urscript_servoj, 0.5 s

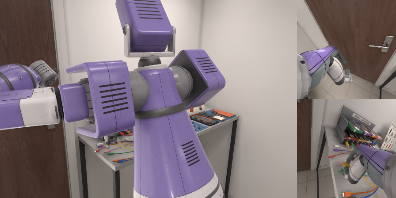R joints 60 23 -77 111 11 -111 112, 419 -56 894, 7 5 -100, 77 -64 3, 1, tips 18 35 106, 20 56 107, 6 45 63, -10 43 55. L joints 92 76 -68 140 54 -93 111, 420 262 1132, 24 -25 -94, -71 -71 0, 12, tips 18 -28 106, 18 -66 108, 6 -44 74, -10 -40 66. Torso joints 504. Base. Camera -469 435 1428, 74 -62 -27, -64 -77 1
servoj([1.0411, 0.4072, -1.3498, 1.9410, 0.1909, -1.9307, 1.9634]) # right
rq_move(253) # right
set_thumb([0.018, 0.035, 0.106]) # right
set_index([0.020, 0.056, 0.107]) # right
set_middle([0.006, 0.045, 0.063]) # right
set_ring([-0.010, 0.043, 0.055]) # right
servoj([1.6143, 1.3186, -1.1845, 2.4350, 0.9458, -1.6147, 1.9420]) # left
rq_move(223) # left
set_thumb([0.018, -0.028, 0.106]) # left
set_index([0.018, -0.066, 0.108]) # left
set_middle([0.006, -0.044, 0.074]) # left
set_ring([-0.010, -0.040, 0.066]) # left
set_torso([0.504])
set_base([0.000, 0.000, 0.0000])

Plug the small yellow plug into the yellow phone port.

servoj([1.0313, 0.4670, -1.1797, 1.8634, 0.2331, -1.9972, 2.1179]) # right
rq_move(254) # right
set_thumb([0.019, 0.044, 0.102]) # right
set_index([0.020, 0.049, 0.103]) # right
set_middle([0.006, 0.044, 0.063]) # right
set_ring([-0.010, 0.042, 0.056]) # right
servoj([1.6130, 1.3182, -1.1856, 2.4344, 0.9448, -1.6142, 1.9422]) # left
rq_move(222) # left
set_thumb([0.018, -0.027, 0.107]) # left
set_index([0.018, -0.066, 0.107]) # left
